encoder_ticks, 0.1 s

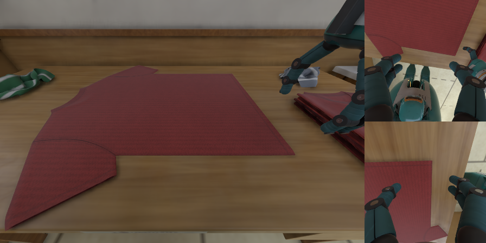R joints 68 69 -60 121 -94 88 64, 377 -227 928, 0 0 -100, -100 -3 0, 99, tips 0 -60 146, 12 56 147, -12 56 147. L joints 112 35 -69 86 -72 100 -5, 420 -12 1141, 0 0 -100, 13 -99 0, 99, tips 0 59 146, 12 -56 147, -12 -56 147. Torso joints 487. Base. Head 0 42. Camera 192 0 1050, 74 0 -67, 0 -100 0
2824,2837,1360,3425,978,3053,2780,99,0,-60,146,12,56,147,-12,56,147,3324,2449,1266,3022,1233,3182,1986,99,0,59,146,12,-56,147,-12,-56,147,487,0,0,2048,2048,2526

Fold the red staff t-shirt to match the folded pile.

2820,2835,1358,3424,971,3050,2780,84,0,-54,146,12,44,147,-12,45,147,3304,2506,1268,3096,1244,3173,2052,85,0,54,146,12,-45,147,-12,-45,147,487,0,0,2048,2047,2526
